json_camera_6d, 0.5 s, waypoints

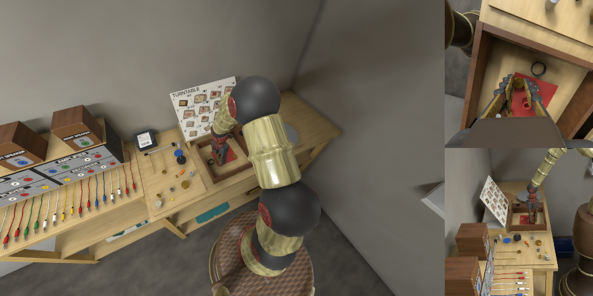R -13 77 981, 0 60 80, -74 -54 40, 25. Base. Camera 899, 0 -59 -80
{"arm": {"position": [-0.013, 0.077, 0.981], "rotation": [-0.673, 0.594, -0.440, -0.740, -0.540, 0.401], "gripper": 0.025}, "base": [0.000, 0.000, 0.000]}

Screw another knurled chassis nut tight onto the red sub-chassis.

{"arm": {"position": [-0.012, 0.078, 0.982], "rotation": [-0.964, -0.210, 0.164, 0.267, -0.775, 0.573], "gripper": 0.019}, "base": [0.000, 0.000, 0.000]}
